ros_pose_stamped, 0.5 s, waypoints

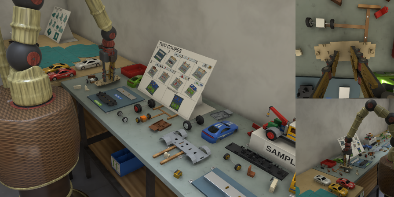R 499 212 44, 1 18 -98, 99 11 3, 30. Base. Camera -158 -1096 647, 52 72 -46, 81 -58 1
pose: {position: {x: 0.4989, y: 0.2116, z: 0.0444}, orientation: {x: -0.664, y: -0.742, z: -0.070, w: 0.055}}
gripper: {position: 0.0305}
base: {forward: 0.0000, left: 0.0000, turn_left: 0.000}

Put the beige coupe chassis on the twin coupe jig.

pose: {position: {x: 0.5014, y: 0.1750, z: 0.1018}, orientation: {x: -0.532, y: -0.844, z: -0.046, w: 0.053}}
gripper: {position: 0.0119}
base: {forward: 0.0001, left: 0.0000, turn_left: 0.000}
